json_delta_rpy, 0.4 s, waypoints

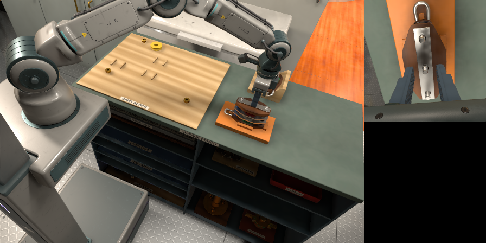R 427 -566 934, -1 0 -100, 100 -3 -1, 31. Base. Camera -315 -535 1585, 62 20 -76, 38 -92 7

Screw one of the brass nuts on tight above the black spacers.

{"arm": {"position": {"x": 0.2, "y": 40.0, "z": 32.5}, "rotation": {"roll": 0.0, "pitch": 0.0, "yaw": 19.5}, "grip": 0.37}}
